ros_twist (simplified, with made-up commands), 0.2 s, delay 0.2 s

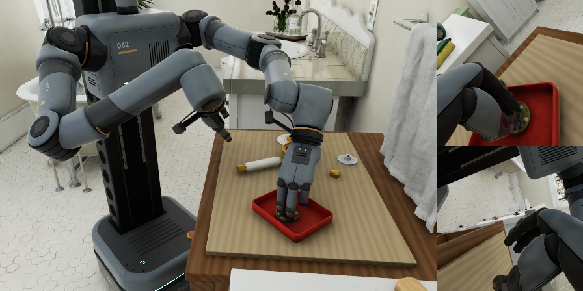R 464 16 109, 7 54 -84, -95 30 12, 46, tips 17 15 124, 26 78 124, 6 78 124, -13 40 67. L 720 -22 37, 0 0 -100, -50 87 0, 6, tips 16 -36 123, 25 -58 125, 6 -58 124, -14 -43 57. Camera 1071 -497 490, -68 56 -47, 64 77 -1

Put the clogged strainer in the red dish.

right_twist: {linear: {x: 0.000, y: 0.000, z: 0.000}, angular: {x: 0.00, y: 0.00, z: 0.00}}
right_gripper: {position: 0.046}
right_thumb: {thumb_x: 0.000, thumb_y: 0.000, thumb_z: 0.000}
right_index: {index_x: 0.000, index_y: 0.000, index_z: 0.000}
right_middle: {middle_x: 0.000, middle_y: 0.000, middle_z: 0.000}
right_ring: {ring_x: 0.000, ring_y: 0.000, ring_z: 0.000}
left_twist: {linear: {x: 0.000, y: 0.000, z: 0.000}, angular: {x: 0.00, y: 0.00, z: 0.00}}
left_gripper: {position: 0.011}
left_thumb: {thumb_x: -0.001, thumb_y: 0.009, thumb_z: 0.001}
left_index: {index_x: 0.000, index_y: -0.010, index_z: 0.001}
left_middle: {middle_x: 0.000, middle_y: -0.012, middle_z: 0.001}
left_ring: {ring_x: 0.000, ring_y: 0.000, ring_z: 0.000}
